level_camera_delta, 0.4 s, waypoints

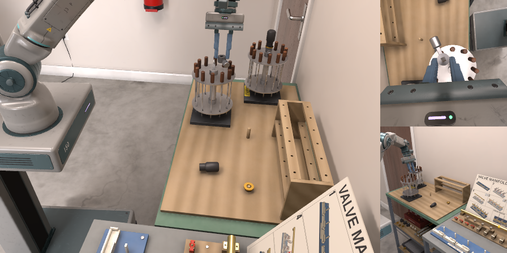R 98 429 911, -5 94 -35, -99 -1 10, 23. Camera 691, 0 61 79, 100 0 0

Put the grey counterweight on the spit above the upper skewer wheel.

R489492533500533499477
